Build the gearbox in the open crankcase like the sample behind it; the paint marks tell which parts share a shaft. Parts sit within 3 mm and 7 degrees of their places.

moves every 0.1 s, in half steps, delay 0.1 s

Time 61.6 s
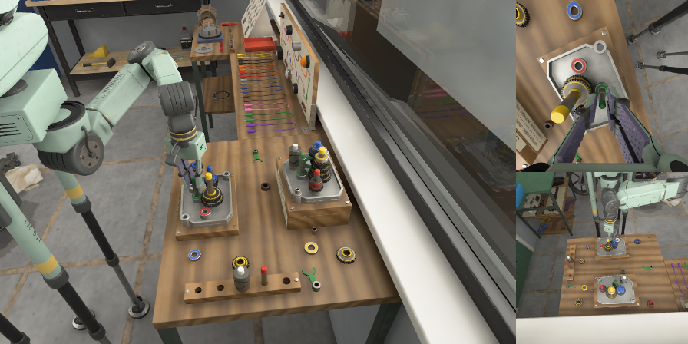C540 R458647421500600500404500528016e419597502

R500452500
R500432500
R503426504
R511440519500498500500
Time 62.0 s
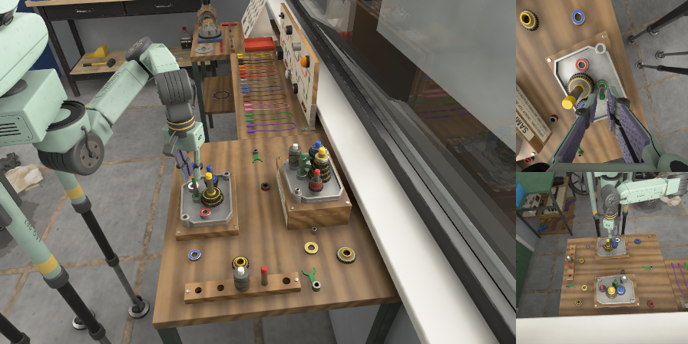C540 R458636421500600500404500528016e418591500

R521464535500494500500
R534492554500488500500
R543516572500482500505e462508515
R548534581500480500500e459512516
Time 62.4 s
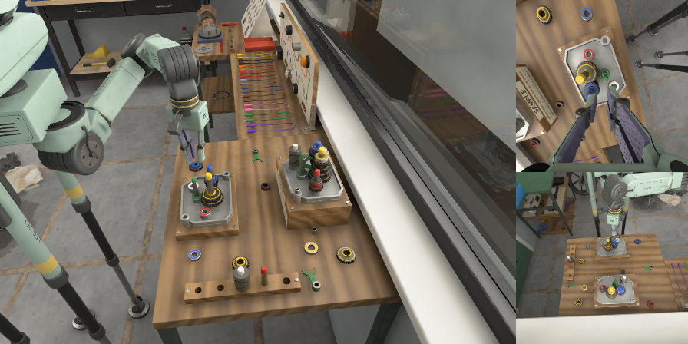C540 R464630430500600500402500521016e413592503

R551540584500480500508e471522515
R553544585502480501500
R551544584503480499504
R549544583501480498500
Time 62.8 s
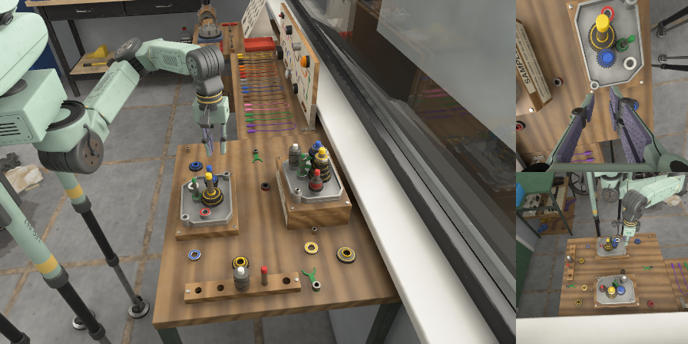C540 R475639448499600500400499506025e408598506

R551546584501480498503
R553546585501480498500
R552546582501480498500
R549546579503480499500
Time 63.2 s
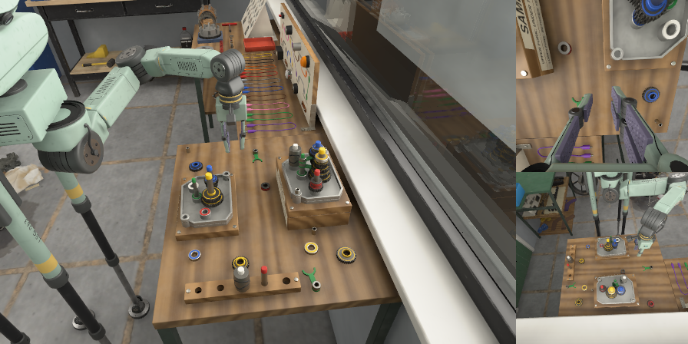C540 R486649466500600499400499491031e407604507

R546546575503480499500
R540542564503484499500
R531538550501488498500
R521532535
